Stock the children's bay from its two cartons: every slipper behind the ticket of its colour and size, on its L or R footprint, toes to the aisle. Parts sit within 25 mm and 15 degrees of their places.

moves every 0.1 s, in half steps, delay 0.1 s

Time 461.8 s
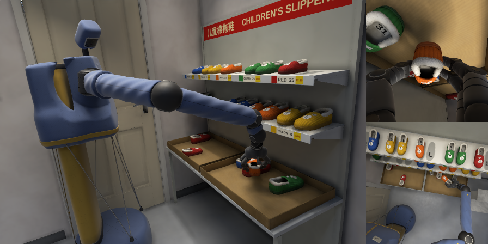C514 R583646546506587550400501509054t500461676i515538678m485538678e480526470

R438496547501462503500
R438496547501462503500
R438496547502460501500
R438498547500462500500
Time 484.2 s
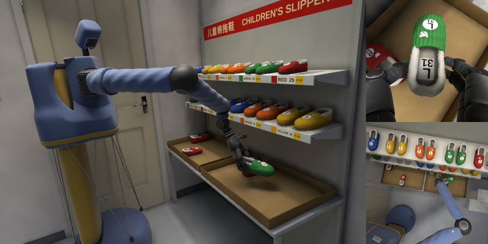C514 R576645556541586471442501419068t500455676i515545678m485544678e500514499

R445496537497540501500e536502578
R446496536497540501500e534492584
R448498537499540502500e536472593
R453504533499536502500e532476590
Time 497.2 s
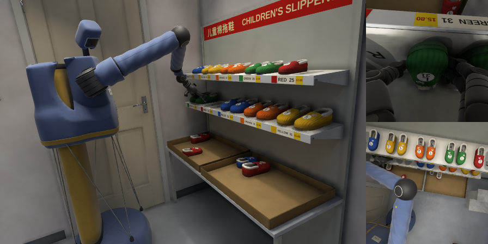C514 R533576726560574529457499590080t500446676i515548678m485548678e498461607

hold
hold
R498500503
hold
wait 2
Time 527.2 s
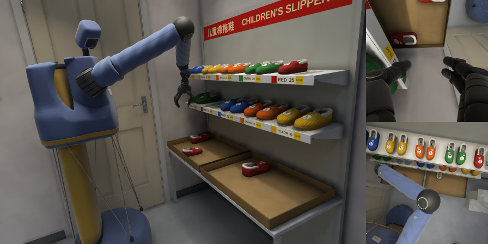C514 R494582708484591537408500460071t500453676i515546678m485546678e503456575

R500558476497462498500e506520519
R500558476497462498500e506522526
R498558474497462498500e505520528
R497558476497462498500e504522532
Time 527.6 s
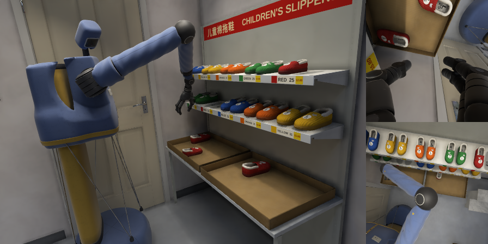C514 R494595702476592529424500435071t500453676i515546678m485546678e504460580

R497558476497462498500e502520536
R500558476498462496500e509534526
R500558476498462496500e513546523
R498560474497462498500e515554525
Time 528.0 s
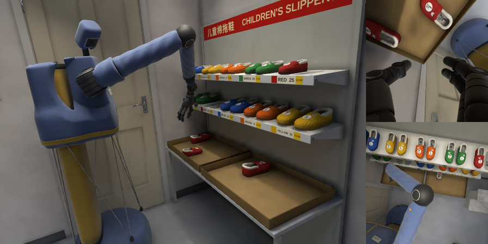C514 R494608696470593520446500416071t500453676i515546678m485546678e505466585

R498558474498462496500e512550525
R497558476498462496500e511552522
R497558476498462496500e509550526
R497558476498462496500e509552526
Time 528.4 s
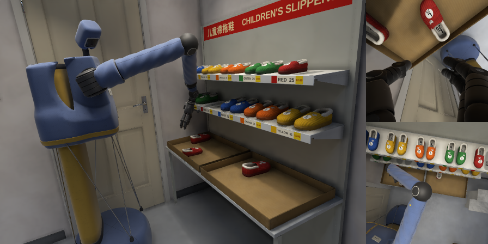C514 R494622690468594510472500404071t500453676i515546678m485546678e508477590

R497558476499462494500e506548526
R497560476501460496500e505552528
R497558476499460497500e505550525
R497558476498462496500e505556525
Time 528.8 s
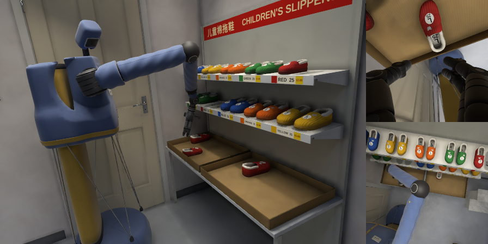C514 R494635684469595500501501400071t500453676i515546678m485546678e509487595

R497558476499462494500e507564515
R497556476501462496500e505562513
R497554476501464496500e501544520
R495542482501472496500e498528520
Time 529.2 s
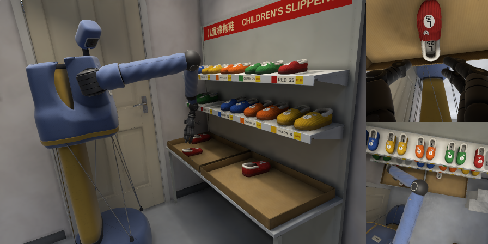C514 R494648679472596492529501404071t500453676i515546678m485546678e510498598

R496528488499482497500e499526512
R499512494499490497500e502520501
R498502499e499508504
R499496502500500500500e498502506
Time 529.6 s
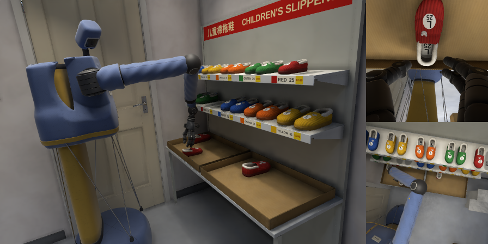C514 R494652677475596490538500408071t500453676i515546678m485546678e510501599

Re500506500
hold
R497498501t500497500i500502500m500502500
R496510502i500503500
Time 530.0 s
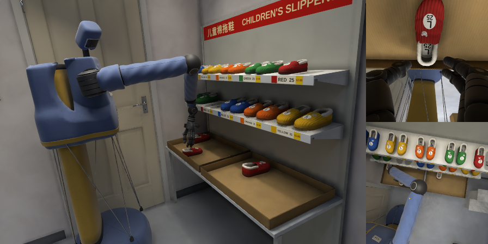C514 R494652677474596490538500407072t500452676i515547678m485547678e510501599

R495528504498502499500m500502500
R495548504e504560505
R497564505501502498500e503582495
R496562502
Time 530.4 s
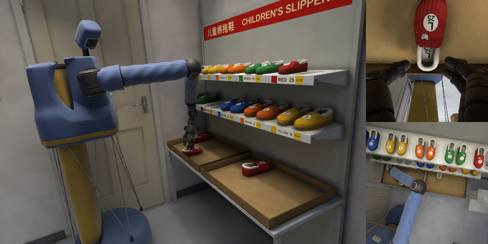C514 R494662678474596490536500407076t500450676i515549678m485548678e510512599

R497546501
R499520502
R497506501
hold
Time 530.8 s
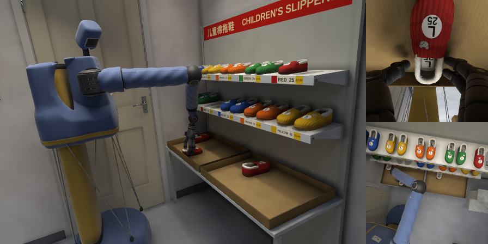C514 R494668678475596490536500407076t500450676i515549678m485548678e510517600

R497498501
Rt500503500i500497500m500498500
Rt500511500i500489500m500489500
Rt500512500i500488500m500488500
Rt500512500i500488500m500488500
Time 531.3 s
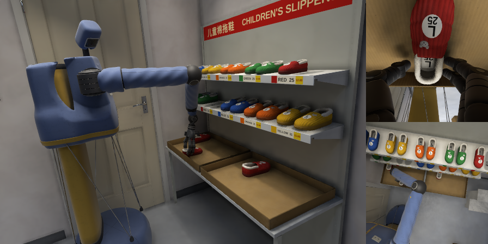C514 R494668678475596490536500407065t500456676i515543678m485543678e510517600

Rt500512500i500502500m500488500
Rt500502500i500499500m500499500
Rt500508498i500492499m500494499
Rt500514496i500485497m500488497
Rt500518495i500484497m500486497
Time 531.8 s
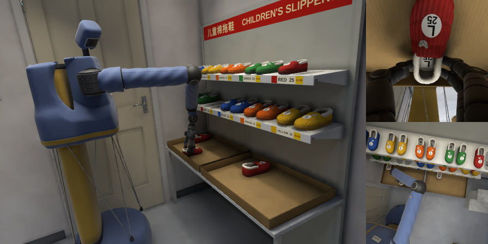C514 R494668678475596490536500407054t500461677i515539678m485538678e510517600

R497488501t500519495i500484497m500485497
R497474501
R499452502
R501434503
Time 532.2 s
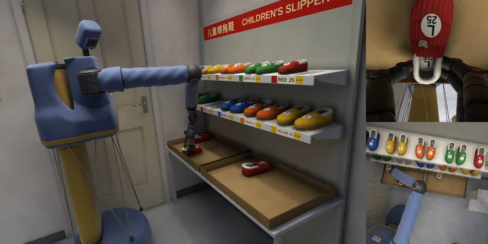C514 R493663678475596490536500407054t500462677i515539678m485537678e511514599

R499424502
R500424500
R497438501
R499458502
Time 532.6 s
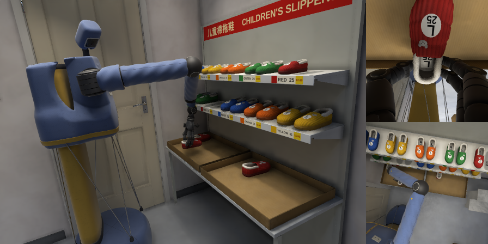C514 R494648678475596491536500407054t500462677i515539678m485537678e511503595

R497478501497500501500
hold
hold
hold
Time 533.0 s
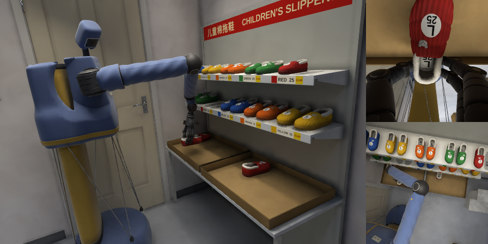C514 R494646678475596490536499407054t500462677i515539678m485537678e511502595

R506498487500506500500
R516498470500512500500
R529498444500520500500
R541498426500528500500
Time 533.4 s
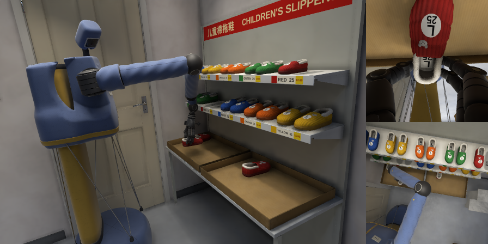C514 R497646672474596492528499404053t500462677i515539678m485537678e513502587

R547498414500534500500
R548498409500536500500e510504390
R549498408500536500500
R551498409500534500500
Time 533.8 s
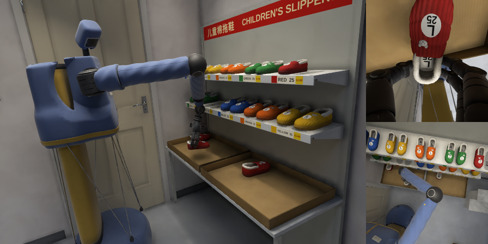C514 R508646652473596499502500400053t500462677i515539678m485537678e515503562

R551500409500534500500
R552498407498536499500
R549498408498536499500
R549496408498536499500e483508401
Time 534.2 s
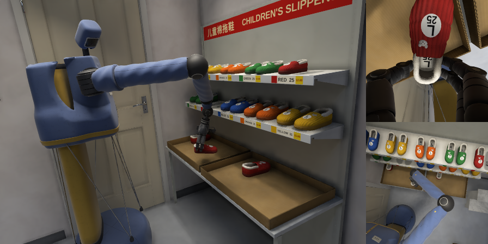C514 R520646632473596506476500403053t500462677i515539678m485537678e513505538

R549498408500536500500e480504406
R549498408500534500500
R550498406498534499500
R552498407498536499500
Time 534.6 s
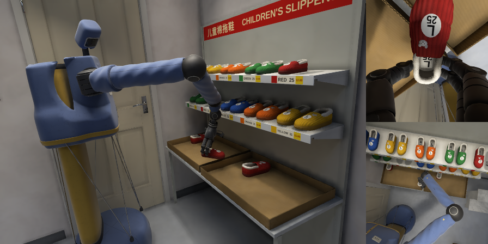C514 R531646612476596513451500413053t500462677i515539678m485537678e508506518

R551498409498536499500
R548498409498536499500
R549498408498536499500e470508431
R549496408501534498500e468504434
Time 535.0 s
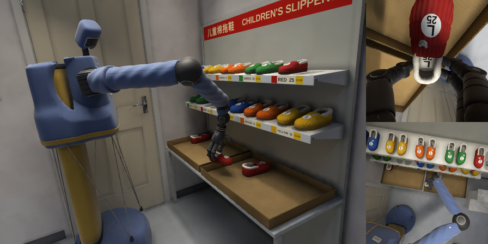C514 R543647592480596519429499429053t500462677i515539678m485537678e501508501

R549496408501534498500
R548498409498536499500
R543508420498532499500
R535520435498526499500
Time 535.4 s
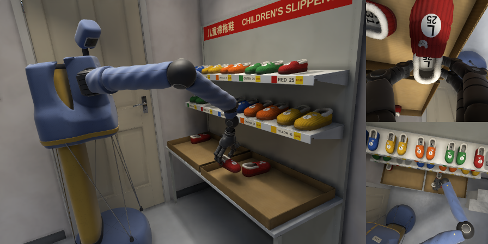C514 R554647572486596524414500450053t500462677i515539678m485537678e494510488

R521548459498516499500
R510574478498508499500
R503580492e513546523
R498566499499502497500e512536521
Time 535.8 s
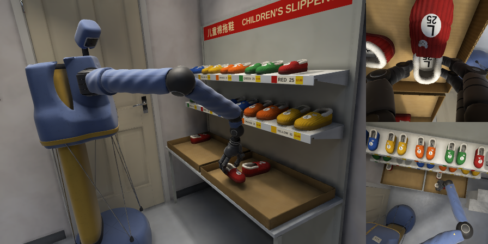C514 R557662566487596524410499457053t500462677i515539678m485537678e495518489

R496544502
R497526501
R497510501
hold
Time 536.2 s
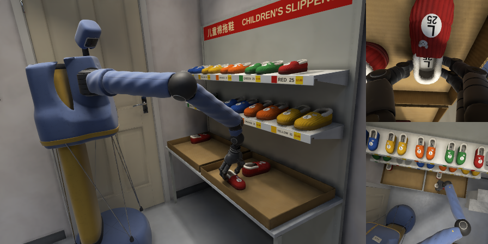C514 R557668566488596525410500457053t500462676i515539678m485537678e495521490

hold
R497504501t500514497i500488498m500488498
Rt500505499i500496499m500496499
R497504501500500500500t500499500i500501500m500501500
Rt500498500i500502500m500502500
Rt500497500i500503500m500503500
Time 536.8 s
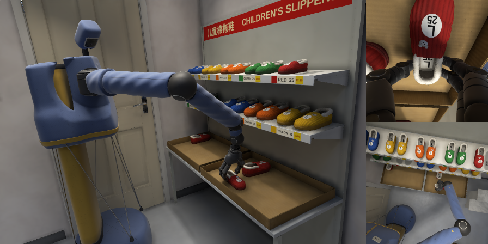C514 R557669566488596525410500457057t500460676i515541678m485539678e495521490

Rt500496500i500504500m500504500
R496494502500500500500t500487500i500511500m500511500
Rt500486500i500512500m500513500
hold
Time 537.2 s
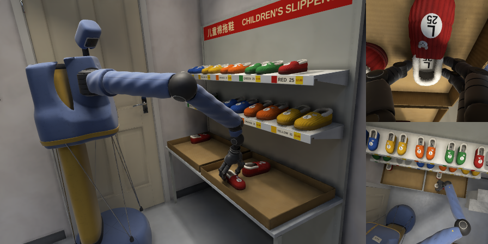C514 R557669566488596525410500457077t500450676i515550678m485548678e495521490

hold
hold
hold
R499496497
R505490489505500503500
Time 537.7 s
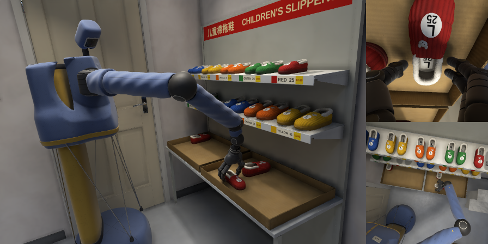C514 R557669566488596525410500457086t500445676i515554678m485554678e495521490

R513484475511500505500
R520486453519500508500
R528492439524502511500
R528508439525502513500
